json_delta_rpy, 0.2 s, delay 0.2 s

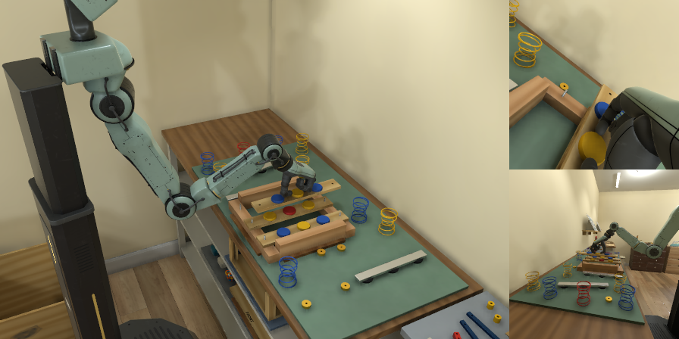R 621 -180 120, 0 0 -100, 99 -15 0, 24, tips 23 26 129, 23 85 131, 8 54 76, -13 51 68. Camera -312 -1288 1112, 48 71 -52, 83 -56 -1

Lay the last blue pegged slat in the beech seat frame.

{"arm": {"position": {"x": -2.6, "y": 13.3, "z": -2.2}, "grip": 0.08}}
